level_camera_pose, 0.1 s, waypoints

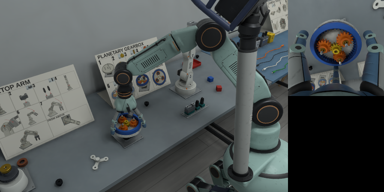R -88 715 807, -1 100 0, -98 -1 21, 142, tips 0 -82 147, 71 41 147, -71 41 147. Base. Camera 1586, -1 58 82, 100 1 0
R478679452499600500402499521142t500500500i500500500m500500500 B500500500

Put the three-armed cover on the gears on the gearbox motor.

R478676452499600500402499521134t500512500i490494500m510494500
